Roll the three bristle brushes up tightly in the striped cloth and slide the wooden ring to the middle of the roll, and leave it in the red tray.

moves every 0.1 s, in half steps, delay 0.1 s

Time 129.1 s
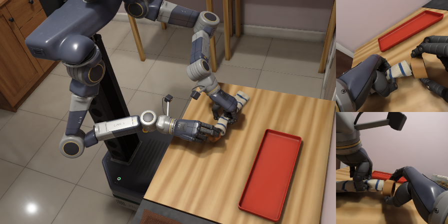C547 R501741435576565503556437446049t515512624i523576625m506577625r490543556l478542551e371730431 L515748451492598483409500542004t518468607i518442611m507457570r490460564l479461558e508700549

R513500508e521504491
R517500501e523502487
R518498495e523502487
R514496496e519498485
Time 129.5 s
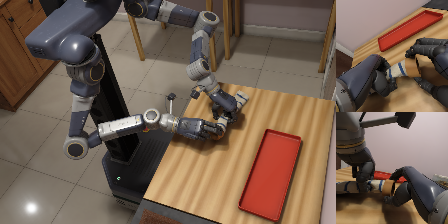C547 R505741436576565503556437446049t515512624i523576625m506577625r490543556l478542551e375731430 L515747451492598483409500542004t518468607i518442611m507457570r490460564l479461558e508700549

R508496497500496500500e513492477
R504496499498494501500e508488473
R501498502499492503500e505488475
R501498502499492503500
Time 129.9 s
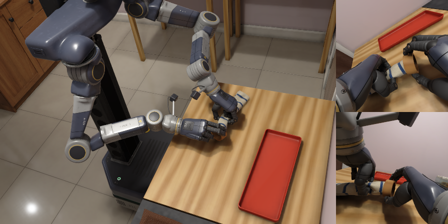C547 R507741436575566505559438448049t515512624i523576625m506577625r490543556l478542551e377730425 L515748451492598483409500542004t518468607i518442611m507457570r490460564l479461558e508700549

R501498502498492501500
R501498502500492500500
R499500503501492502500
R499500503499492503500
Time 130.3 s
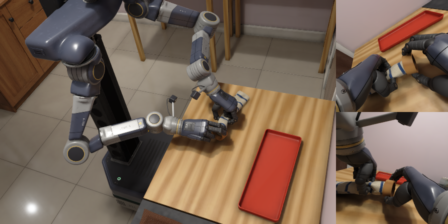C547 R507741436574567510562439452049t515512624i523576625m506577625r490543556l478542551e378727421 L515747451492598483409500542004t518468607i518442611m507457570r490460564l479461558e508700549

R501498502498492501500
R501498502498492501500
R499498503499490503500
R499498503501492502500
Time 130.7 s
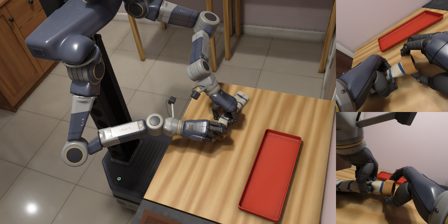C547 R508741436572568514566439456049t515512624i523576625m506577625r490543556l478542551e378724417 L515747451492598483409500542004t518468607i518442611m507457570r490460564l479461558e508700549

R501500502501492502500
R501500502499492503500
R501498502498492501500
R499498503498492501500
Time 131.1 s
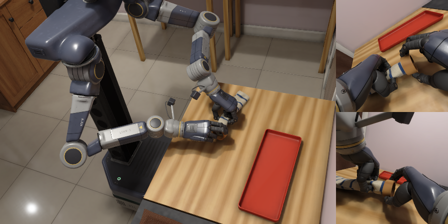C547 R508741436569569519570441460049t515512624i523576625m506577625r490543556l478542551e379721412 L515747451492598483409500542004t518468607i518442611m507457570r490460564l479461558e508700549

R499498503499492503500
R501498502501492502500
R501500502500492500500
R501500504498492501500
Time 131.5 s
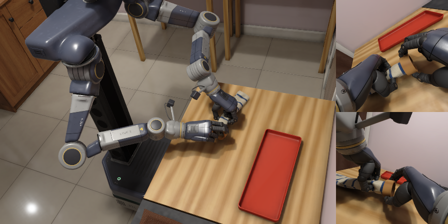C547 R508741436567570523573442465049t515512624i523576625m506577625r490543556l478542551e381717408 L515747451492598483409500542004t518468607i518442611m507457570r490460564l479461558e508700549

R501498504499492503500
R501498502499492503500
R501498502498492501500
R501498502498492501500
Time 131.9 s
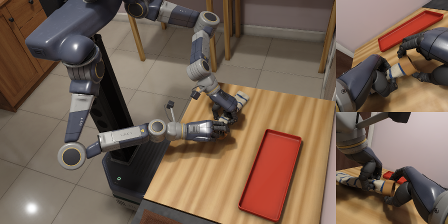C547 R509741437565571527576442470049t515512624i523576625m506577625r490543556l478542551e382714405 L515747451492598483409500542004t518468607i518442611m507457570r490460564l479461558e508700549

R501498502501492502500
R502500506501492502500
R503500512498494501500
R504500517498496501500
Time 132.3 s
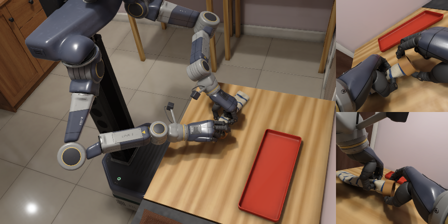C547 R509741438562572531578443474049t515512624i523576625m506577625r490543556l478542551e384711402 L515747451492598483409500542004t518468607i518442611m507457570r490460564l479461558e508700549

R506500523
R507502524500498500500
R507502524
R506502520
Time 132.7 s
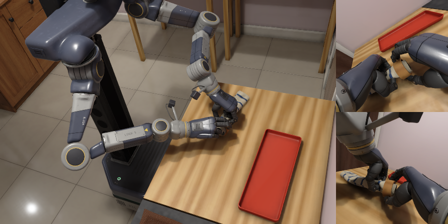C547 R511742442561573531579444476049t515512624i523576625m506577625r490543556l478542551e387711401 L515747451492598483409500542004t518468607i518442611m507457570r490460564l479461558e508700549

R503500512
hold
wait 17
Lt500499499
Lt499503503i499499501r500500501
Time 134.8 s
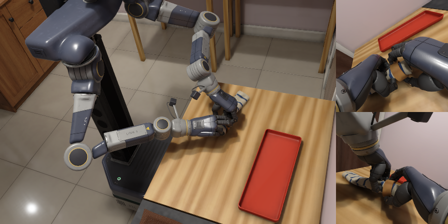C547 R511742444561572531579444476049t515512624i523576625m506577625r490543556l478542551e388712402 L515747451492598483409500542004t518468607i518442611m507457570r490460564l479461558e508700549

Lt498513508i498485506l500500501
Lt497521509i497475507r500500501
Lt497517507i498477506m500500502
Rt503519497 Lt497512503i499487502m500500502
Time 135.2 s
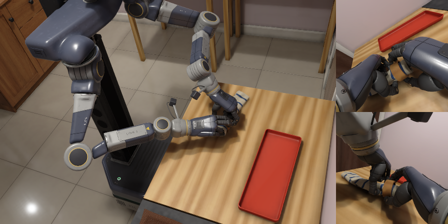C547 R511742444561572531579444476049t515512624i523576625m506577625r490543556l478542551e388712402 L515747451492598483409500542030t515485616i515422618m506456572r490460565l479461559e508700549

L499498503
L502486506t499502500
L502468511
L504458514t502500500
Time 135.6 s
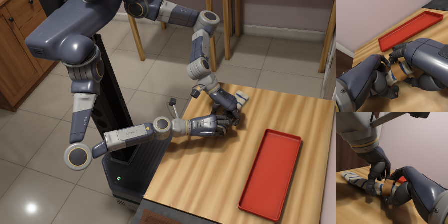C547 R511742444561572531579444476049t516512624i523576625m506577625r490543556l478542551e388712402 L516746451492598483409500542042t513492618i515415619m506456574r490460566l479461559e508700550

L506458516502500499500
Rt500519498 L512468528503500498500e511478517
L522482543508500497500
L532498563513500494500
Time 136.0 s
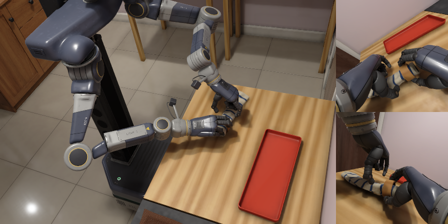C547 R511742444561572531579444476049t516512624i523576625m506577625r490543556l478542551e388712402 L518738456493599485409500542042t515492618i515414619m506456574r490460566l479461559e510696552

L538510578516500492500
L540514581517500493500e502490557
L538516575517500493500e502486549
L526522550511500495500e498498533
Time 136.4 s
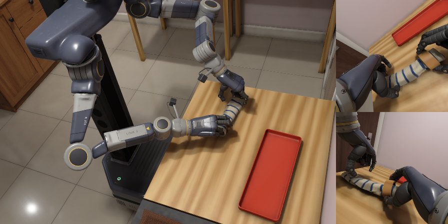C547 R511742444561572531579444476049t515512624i523576625m506577625r490543556l478542551e388712402 L527740473498600496409500542042t515492618i515414619m506456574r490460566l479461559e511695563

L510530522505500497500e496510515
R498498501 L502522506502500499500
hold
hold
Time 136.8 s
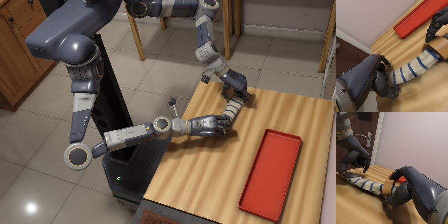C547 R511742444561573531579444476049t515512624i523576625m506577625r490543556l478542551e388712402 L529745478500600500409500542042t515492618i515414619m506456574r490460566l479461559e510695568

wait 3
L498498501
hold
hold
L498510501
L498522501
L498526501
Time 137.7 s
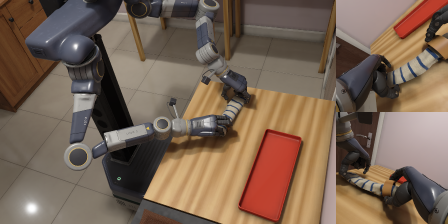C547 R511742444561572531579444476049t515512624i523576625m506577625r490543556l478542551e388712402 L529747477500600500409500542042t515492618i515414619m506456574r490460566l479461559e510696568

L499524503
L498520501
L498516501
L498510501
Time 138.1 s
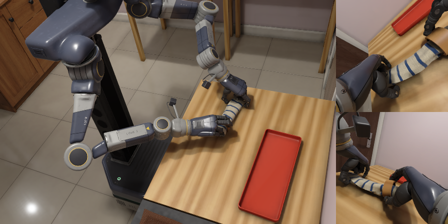C547 R511742444561573531579444476049t515512624i523576625m506577625r490543556l478542551e388712402 L529752477500600500409500542042t515492618i515414619m506456574r490460566l479461559e509699568

hold
hold
hold
L499506503t501494492i501508489
L499508503t502488489i502512489
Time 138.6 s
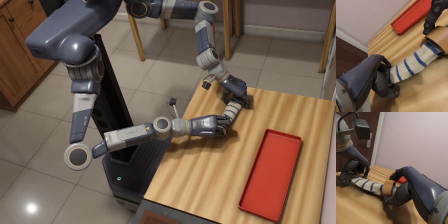C547 R511742444561572531579444476049t515512624i523576625m506577625r490543556l478542551e388712402 L529752477500600500409500542041t515492617i515415618m506456574r490460566l479461559e508699568

L499508503t501489491i501510492
L498508501t501491495i501509498
L498508501t501491499i501512500
L498506501t501491499i501512500e501498497
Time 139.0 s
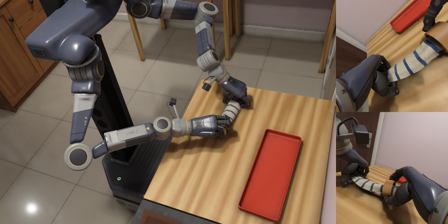C547 R511742444561572531579444476049t515512624i523576625m506577625r490543556l478542551e388712402 L529755477500600500409500542020t516478607i517430608m506456574r490460566l479461559e508700568

L498504501i501505500e502496499
Lt501494500i501505500
Lt501494500
Lt500498500i500502499
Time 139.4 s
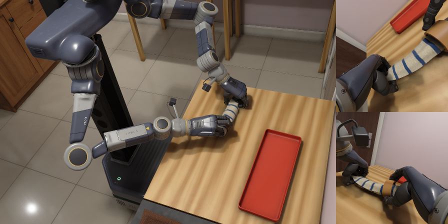C547 R511742444561572531579444476049t515512624i523576625m506577625r490543556l478542551e388712402 L529755477500600500409500542009t517471607i518438608m506456574r490460566l479461559e508700568

L498504501t500500499i500505498m500500499r500500499l500500499
Lt500497498i501508497m500500497r500500497l500500497
Lm500500497l501500497
Lm500500497r500500497
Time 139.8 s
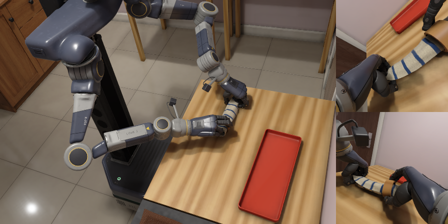C547 R511742444561572531579444476049t515512624i523576625m506577625r490543556l478542551e388712402 L529755477500600500409500542007t517470606i518441607m507456572r490460564l479461557e508700568

Lt501496498i501506498m500500497r500500497l501499498
Lm500500497l500500498
Lt500496498m500500497r500500497l500500498
Li501506498m500500497l500500498
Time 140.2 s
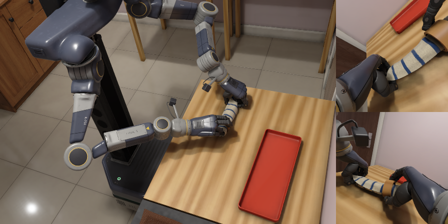C547 R511742444561572531579444476049t515512624i523576625m506577625r490543556l478542551e388712402 L529755477500600500409500542005t518469606i519443607m507455567r491460560l479460555e508700568

Li501506499m500500497r500499497l500499498
Lt500497498m500500497l500499498
Lt500496498
L498500501r499499499l500499499
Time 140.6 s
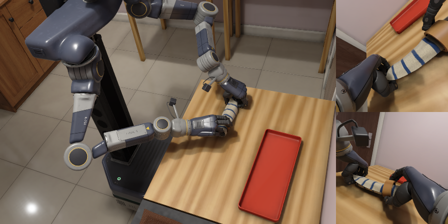C547 R511742444561572531579444476049t515512624i523576625m506577625r490543556l478542551e388712402 L529755477500600500409500542004t518468606i519443608m507455563r491459557l479459552e508700568

L498492501i501507498l500499499
R499498503 L498482501r499499499
R504500514 L498476501r500498499
R511502527 L498476501t500498499i501505498m500500501r500499500l500500501
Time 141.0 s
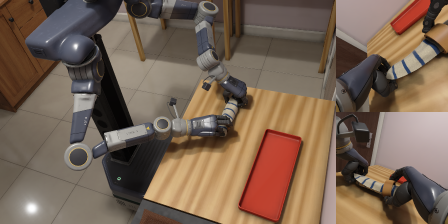C547 R512742444561573531579444476049t515512624i523576625m506577625r490543556l478542551e388712402 L529753477500600500409500542003t518467606i519443609m507455563r490458556l478458551e508699568

R515502533498500501500 L499484503t500499499m500501503r500500502l501501502
R517502532 Lm500501504r500501503l501501503
R516502530t500519497m501492498 Lt499499499i500504498m500501504r500501504l501501503
R516502530497500499500 Lm500500505r500501503l500501503
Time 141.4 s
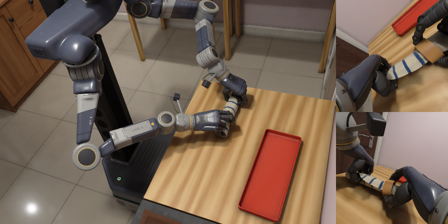C547 R515743451561573531579444476049t515512624i523576625m506577625r490543556l478542551e394714403 L529750478500600500409500542003t518467606i519443609m507456565r490458559l479459554e509698568

R515502533t501520497i500490499m499491498 Lr500501503
R515502533 Lt500500499m500500505l500501502
R515502533498502501500 Lr500500502
R517502532 Lr500500502l501500502
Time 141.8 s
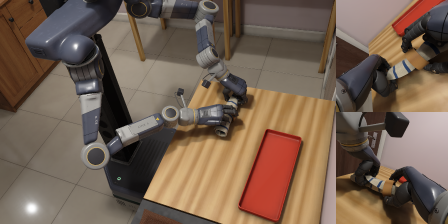C547 R519744458561574530579444477049t514512624i524576626m506577625r490543556l478542551e400717405 L529750478500600500409500542004t518468607i518443609m507457568r490459562l478461557e509698568

R516502530e533504507 Lm499500503
R512502525e531502506 Lm499500503
R506502516e518504505
R500500507e507504503 Lm500500503
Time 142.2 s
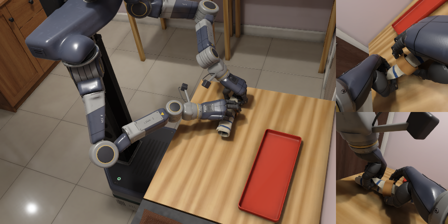C547 R522744463560574529580444477049t514512624i524576626m506577625r490543556l478542551e407719407 L529751478500600500409500542004t518469607i518443609m506457570r490459564l479461558e509698568

Re501500502 Lr500500501
hold
R498500501498498501500
Lt499499499i501503498
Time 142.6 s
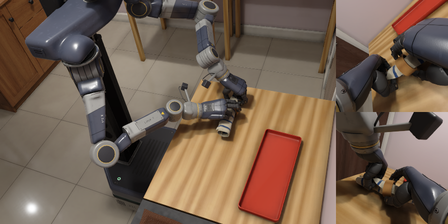C547 R522744464560574529580444477049t514512624i524576626m506577625r490543556l478542551e408719407 L529750478500600500409500542004t519469607i518443609m506457571r490459565l479461558e509698568

Lt499503500i500497499l500500501
Lt498510501i499487499r500501501
Lt497513501i497480499m500500502
Lt498511500i498483499m500500502
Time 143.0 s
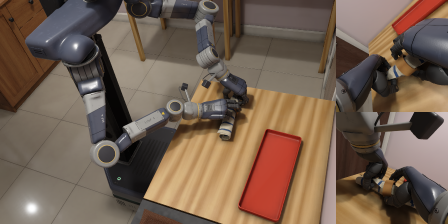C547 R522745464560575529580444478049t514512624i524576626m506577625r490543556l478542551e408718407 L529750477500600500409500542015t517476608i518435609m506457573r490460565l479461559e509698568

hold
hold
hold
L498496501
